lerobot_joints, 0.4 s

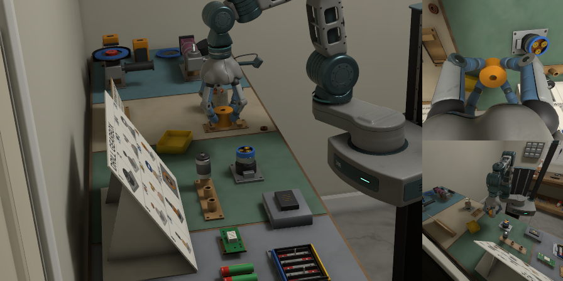R joints 80 -71 0 111 1 69 -32, 403 -218 128, 0 -1 -100, 93 36 0, 49, tips 0 -33 156, 34 0 157, 0 35 157, -34 0 157. Torso joints 589. Base. Camera 1201 1320 838, -40 -82 -41, -88 46 -6
{"j1.pos": 79.9, "j2.pos": -70.6, "j3.pos": 0.5, "j4.pos": 110.8, "j5.pos": 1.2, "j6.pos": 68.6, "j7.pos": -31.7, "grip.pos": 31, "thumb_x.pos": 0.0, "thumb_y.pos": -33.0, "thumb_z.pos": 156.5, "index_x.pos": 33.9, "index_y.pos": 0.0, "index_z.pos": 156.9, "middle_x.pos": 0.0, "middle_y.pos": 35.1, "middle_z.pos": 156.8, "ring_x.pos": -34.1, "ring_y.pos": 0.0, "ring_z.pos": 157.0, "t1.pos": 588.7, "forward.pos": 0.0, "left.pos": 0.0, "turn_left.pos": 0.0}

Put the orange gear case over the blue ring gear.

{"j1.pos": 72.7, "j2.pos": -77.9, "j3.pos": -3.7, "j4.pos": 113.5, "j5.pos": 0.4, "j6.pos": 70.4, "j7.pos": -33.1, "grip.pos": 21, "thumb_x.pos": 0.0, "thumb_y.pos": -24.0, "thumb_z.pos": 153.5, "index_x.pos": 17.7, "index_y.pos": 0.0, "index_z.pos": 150.6, "middle_x.pos": 0.0, "middle_y.pos": 19.1, "middle_z.pos": 151.2, "ring_x.pos": -17.0, "ring_y.pos": 0.0, "ring_z.pos": 150.6, "t1.pos": 588.7, "forward.pos": 0.0, "left.pos": 0.0, "turn_left.pos": 0.0}
